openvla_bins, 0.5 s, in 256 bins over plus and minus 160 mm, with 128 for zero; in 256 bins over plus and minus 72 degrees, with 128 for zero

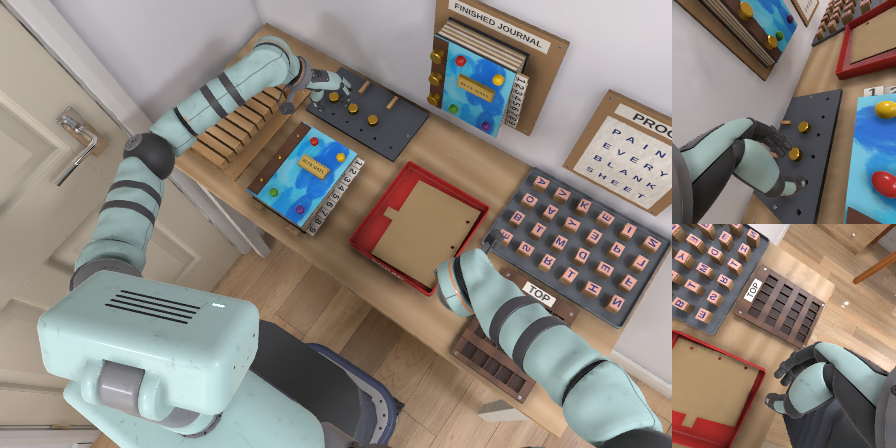R 180 97 876, -29 -28 91, 47 79 39, 20, tips 13 23 104, 20 56 105, 5 56 105. L -8 -262 1134, 12 37 92, -94 33 -1, 34, tips 13 -16 104, 20 -62 105, 6 -63 105. Base. Camera 1029, -12 -36 -92

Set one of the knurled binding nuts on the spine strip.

128 128 128 128 128 128 64 128 128 128 128 128 128 128 128 128 159 119 148 127 122 114 108 128 128 128 128 128 128 128 128 128 128 128 128
